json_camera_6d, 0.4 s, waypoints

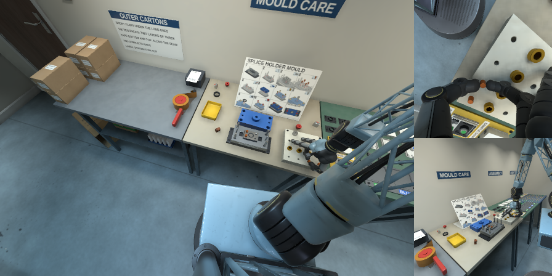R 536 124 843, -1 49 87, -21 -85 48, 11, tips 0 -18 157, 30 125 157, 0 16 160, -30 124 157. Base. Camera 788, 0 -52 -86
{"arm": {"position": [0.536, 0.124, 0.843], "rotation": [-0.977, 0.180, -0.111, -0.212, -0.853, 0.478], "gripper": 0.011, "thumb": [0.000, -0.018, 0.157], "index": [0.030, 0.125, 0.157], "middle": [0.000, 0.016, 0.160], "ring": [-0.030, 0.124, 0.157]}, "base": [0.000, 0.000, 0.000]}

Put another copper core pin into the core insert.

{"arm": {"position": [0.536, 0.121, 0.839], "rotation": [-0.975, 0.193, -0.108, -0.221, -0.851, 0.477], "gripper": 0.000, "thumb": [0.000, -0.015, 0.155], "index": [0.030, 0.117, 0.164], "middle": [0.000, 0.007, 0.156], "ring": [-0.030, 0.117, 0.163]}, "base": [0.000, 0.000, 0.000]}
